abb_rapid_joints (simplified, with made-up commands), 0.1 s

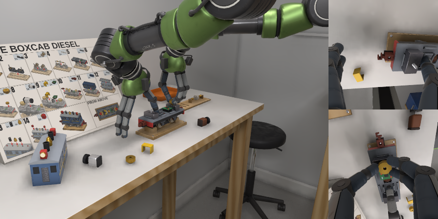R joints -23 11 75 -22 -54 -143, 556 -51 89, -4 0 -100, -99 10 4, 14, tips 0 -15 145, 12 14 145, -12 16 146. L joints -2 19 56 49 -80 78, 558 104 56, 0 -14 -99, -3 -99 14, 126, tips 0 75 146, 12 -74 147, -12 -74 147. Torso joints 843. Base. Camera 26 689 351, 58 -76 -31, -79 -61 2
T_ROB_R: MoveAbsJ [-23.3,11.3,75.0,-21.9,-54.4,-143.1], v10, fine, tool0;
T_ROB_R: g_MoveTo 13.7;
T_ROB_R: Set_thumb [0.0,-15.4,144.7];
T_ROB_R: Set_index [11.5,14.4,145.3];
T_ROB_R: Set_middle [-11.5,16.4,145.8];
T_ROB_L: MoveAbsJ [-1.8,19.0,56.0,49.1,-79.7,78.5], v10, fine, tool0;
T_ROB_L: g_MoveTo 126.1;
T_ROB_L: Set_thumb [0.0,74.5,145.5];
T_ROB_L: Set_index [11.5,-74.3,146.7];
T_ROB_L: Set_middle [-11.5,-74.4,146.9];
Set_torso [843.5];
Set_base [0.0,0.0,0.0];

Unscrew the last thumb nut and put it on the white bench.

T_ROB_R: MoveAbsJ [-23.2,11.1,75.2,-21.1,-53.9,-144.2], v40, fine, tool0;
T_ROB_R: g_MoveTo 0.3;
T_ROB_R: Set_thumb [0.0,-6.4,141.3];
T_ROB_R: Set_index [11.5,7.5,142.3];
T_ROB_R: Set_middle [-11.5,6.8,142.3];
T_ROB_L: MoveAbsJ [-2.5,19.1,55.4,47.2,-78.6,79.2], v80, fine, tool0;
T_ROB_L: g_MoveTo 116.9;
T_ROB_L: Set_thumb [0.0,61.0,150.0];
T_ROB_L: Set_index [11.5,-74.2,146.8];
T_ROB_L: Set_middle [-11.5,-73.4,147.2];
Set_base [-0.2,0.1,0.0];
